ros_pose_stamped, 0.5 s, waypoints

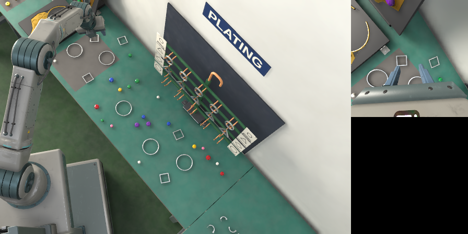R 659 -324 65, 13 -18 -97, -8 -98 17, 50. Base. Camera -181 -359 1485, 28 -15 -95, -21 -97 9
pose: {position: {x: 0.6589, y: -0.3242, z: 0.0649}, orientation: {x: 0.993, y: -0.032, z: 0.070, w: 0.090}}
gripper: {position: 0.0500}
base: {forward: 0.0000, left: 0.0000, turn_left: 0.000}

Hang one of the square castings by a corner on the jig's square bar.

pose: {position: {x: 0.6734, y: -0.3096, z: 0.0476}, orientation: {x: 0.998, y: -0.069, z: -0.001, w: 0.001}}
base: {forward: -0.0001, left: 0.0000, turn_left: 0.000}
